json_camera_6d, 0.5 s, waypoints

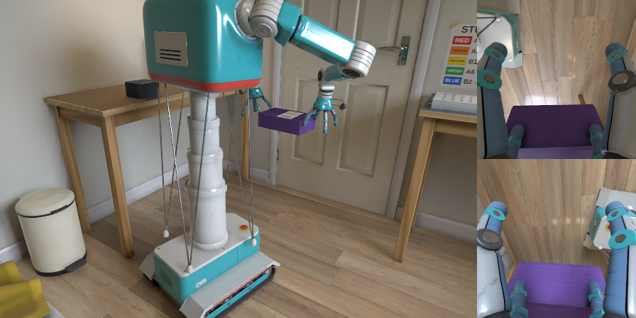R 358 -153 1424, -3 86 51, -100 1 -9, 126, tips 0 -73 123, 73 0 123, 0 70 124, -70 0 126. L 95 -234 1631, 14 94 32, -10 -31 94, 126, tips 0 73 123, 73 0 123, 0 -71 120, -74 0 123. Base. Camera 1133, 0 -92 -38
{"right": {"position": [0.358, -0.153, 1.424], "rotation": [0.083, 0.508, -0.857, -0.996, 0.014, -0.088], "gripper": 0.126, "thumb": [0.000, -0.073, 0.123], "index": [0.073, 0.000, 0.123], "middle": [0.000, 0.070, 0.124], "ring": [-0.070, 0.000, 0.126]}, "left": {"position": [0.095, -0.234, 1.631], "rotation": [-0.985, 0.167, -0.051, -0.102, -0.312, 0.945], "gripper": 0.126, "thumb": [0.000, 0.073, 0.123], "index": [0.073, 0.000, 0.123], "middle": [0.000, -0.071, 0.120], "ring": [-0.074, 0.000, 0.123]}, "base": [0.000, 0.000, 0.000]}

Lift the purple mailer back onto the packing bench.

{"right": {"position": [0.343, -0.194, 1.419], "rotation": [0.089, 0.531, -0.843, -0.994, -0.003, -0.107], "gripper": 0.126, "thumb": [0.000, -0.073, 0.123], "index": [0.073, 0.000, 0.123], "middle": [0.000, 0.097, 0.108], "ring": [-0.088, 0.000, 0.111]}, "left": {"position": [0.104, -0.267, 1.605], "rotation": [-0.984, 0.178, -0.029, -0.082, -0.294, 0.952], "gripper": 0.126, "thumb": [0.000, 0.073, 0.123], "index": [0.072, 0.000, 0.122], "middle": [0.000, -0.089, 0.115], "ring": [-0.090, 0.000, 0.114]}, "base": [0.000, 0.000, 0.001]}
